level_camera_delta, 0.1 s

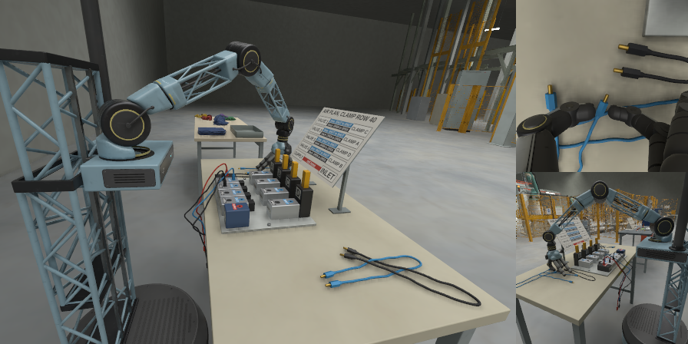R 148 438 1326, -3 100 -1, -98 -3 -19, 18, tips 0 -22 158, 30 123 158, 0 19 160, -30 122 159. Base. Camera 1309, 2 32 95, 100 -5 0

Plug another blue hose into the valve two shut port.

R500503500500509501501t500500500i500503498m500500500r500503497 B500500500
